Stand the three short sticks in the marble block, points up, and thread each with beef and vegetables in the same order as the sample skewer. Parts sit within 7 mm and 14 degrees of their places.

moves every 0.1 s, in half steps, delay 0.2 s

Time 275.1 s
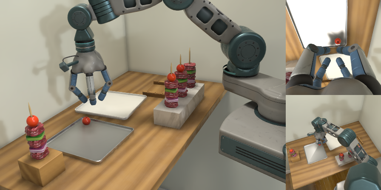C523 R450603483501600500480500598033t500474657i526500657m500526657r474500657e518525483

hold
R501502502501498502500
R500504500
hold
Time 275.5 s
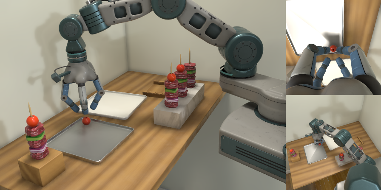C523 R447607482500600500479500598033t500474657i526500657m500526657r474500657e517527483

R500510500500498500500
R499526498498492501500
R499538498498490501500
R499542498500492500500
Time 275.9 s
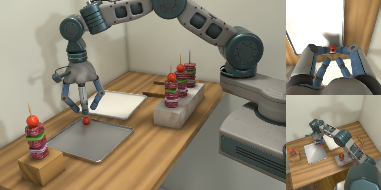C523 R446608482500600500477500597033t500474657i526500657m500526657r474500657e516527483

R499538498
R500532500500498500500
R501522502
hold
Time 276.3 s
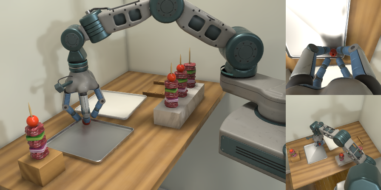C523 R446616482500600500472500596033t500474657i526500657m500526657r474500657e515530483

hold
hold
Rt500504500i496500500m500496500r504500500
hold
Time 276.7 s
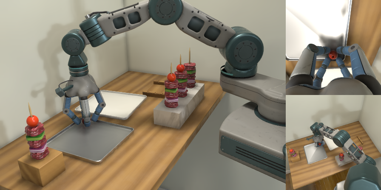C523 R446618482500600500472500596033t500474657i526500657m500526657r474500657e515531483

Rt500505500i496500500r504500500
Rt500502500i496500500m500499500r504500500
Rt500501500i499500500r501500500
Rt500503499i495500498m500494498r505500498
R504496501t500504498i494500497m500493497r506500497
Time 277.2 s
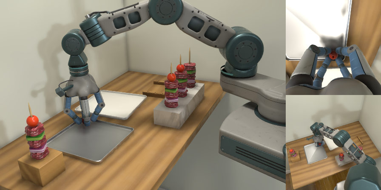C523 R446618482500600500472500596027t500478658i523500658m500523657r477500658e515531483

R517466508e523484508
R534436518m500495498
R558428530
R576436536500502500500
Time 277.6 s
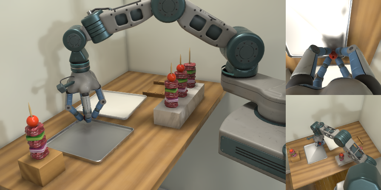C523 R450611484500600500472500596024t500478657i522500657m500522657r478500657e519527485

R583440540
R585442542499504498500
R585444542
R586444544499502498500
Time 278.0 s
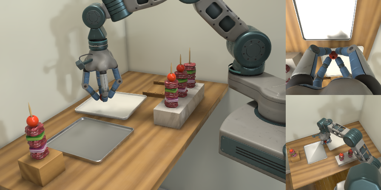C523 R466597492499600500473500596024t500479657i522500657m500522657r479500657e537515490

R584444544499502498500
R583446542
R585450542499502498500
R585452542499504498500
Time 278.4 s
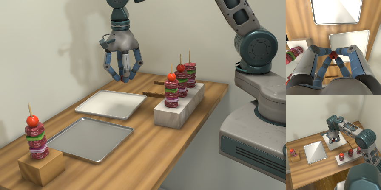C523 R482587500499600500475500597024t500479657i522500657m500522657r479500657e551508493

R583454542
R582456543499502498500
R583458542
R585460542499502498500
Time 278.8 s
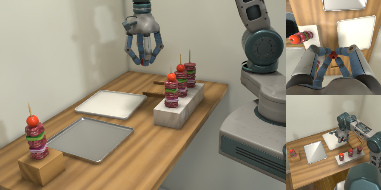C523 R502575510499600500476500597024t500479657i522500657m500522657r479500657e573501495

R583464540
R581466541499502498500
R582468543499504498500
R582470543
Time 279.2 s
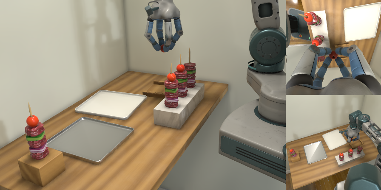C523 R520566519499600500477500597025t500479657i522500657m500522657r479500657e588499495

R581472541
R579474539501502498500e552500493
R569478534
R555484527
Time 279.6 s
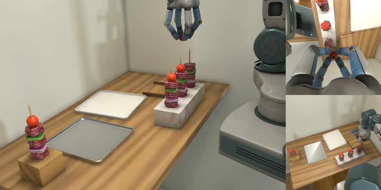C523 R535561526499600500479500598024t500479657i522500657m500522657r479500657e598498493

R529492515
hold
hold
hold
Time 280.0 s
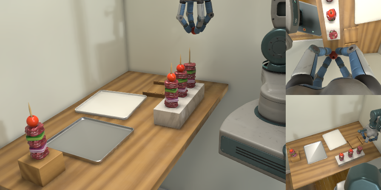C523 R544557531500600500480500598024t500479657i522500657m500522657r479500657e605498492

R500504500
R499504498
R490512486
R480522472
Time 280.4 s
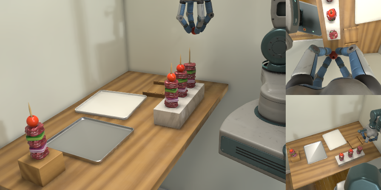C523 R544557531500600500480500598024t500479657i522500657m500522657r479500657e604498492

R474528463
R476530463
R483532474
R492532486
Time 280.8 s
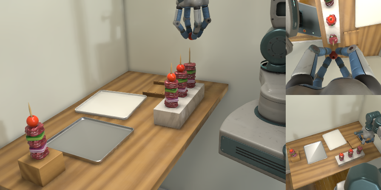C523 R540562525500600500480500598024t500479657i522500657m500522657r479500657e604498491

R497532495
R499536498
R502552499
R502566499
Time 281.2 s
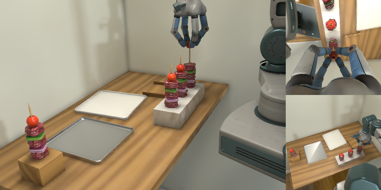C523 R538569522500600500480500598024t500479657i522500657m500522657r479500657e603498491

R502562499
R502546499
R500526500
hold
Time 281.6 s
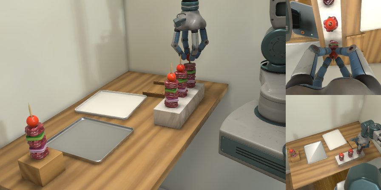C523 R539580522501600500480500598025t500479657i522500657m500522657r479500657e602499492

hold
hold
R500500500t500502499i496500498m500496498r503500498
R500494500t500501499i499500499m500498499r501500499
R500474500t500499500i501500500m500501500r499500500
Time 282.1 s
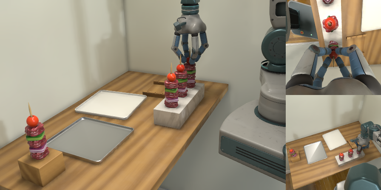C523 R539582522500600500480500598025t500478657i522500657m500522657r478500657e602499492

R500450500t500497500i503500500m500503500r497500500
R500422500t500495500i505500500m500505500r495500500
R496406501t500485500i515500500m500515500r485500500
R472412505t500483500i517500500m500517500r483500500
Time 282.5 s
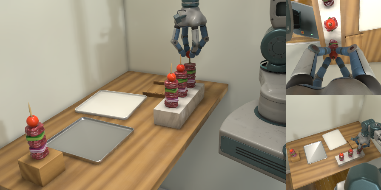C523 R539572522500600500480500598031t500475657i525500657m500525657r475500657e604498491

R447432512
R422460516t500494500i507500500m500507500r493500500e426506532
R408482520e413514537
R404496519e406520535
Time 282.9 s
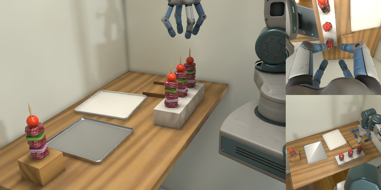C523 R529556524500600500480500598063t500459657i541500657m500541657r459500657e594499494

R404500519e407522531
R406502519e408524528
R414504518
R445504510
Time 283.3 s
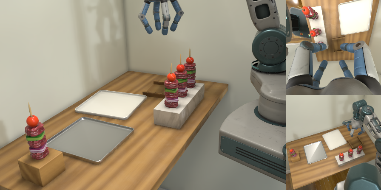C523 R509555528501600500480500598065t500458657i542500657m500542657r459500657e574503501

R478504504
hold
hold
hold
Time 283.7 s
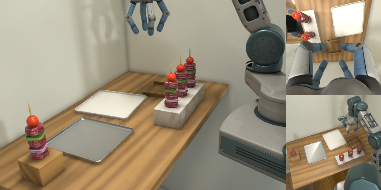C523 R502555530500600500480500598065t500458657i542500657m500542657r459500657e567505503

hold
hold
hold
hold
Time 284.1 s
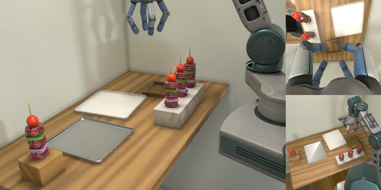C523 R502555530500600500480500598065t500458657i542500657m500542657r459500657e567505503

hold
hold
hold
hold
